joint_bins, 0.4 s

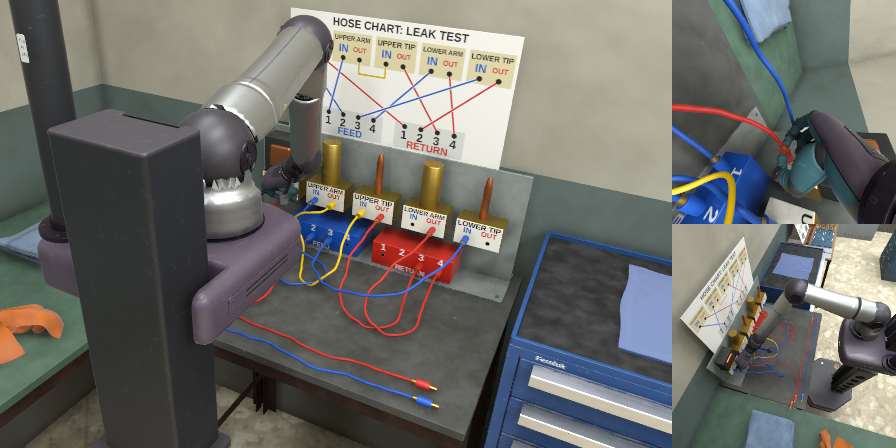R joints -7 75 10 73 -79 -25 -12, 673 244 119, 59 3 -81, -5 100 0, 4, tips 18 33 106, 19 58 108, 7 46 63, -10 43 56, -22 42 50. Torso joints 907. Base. Camera -553 -469 802, 80 36 -47, 44 -90 5

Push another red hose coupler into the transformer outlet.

132 133 130 126 151 117 83 0 129 135 123 130 122 123 128 128 128 128 128 128 128 128 128 128 128 128 128
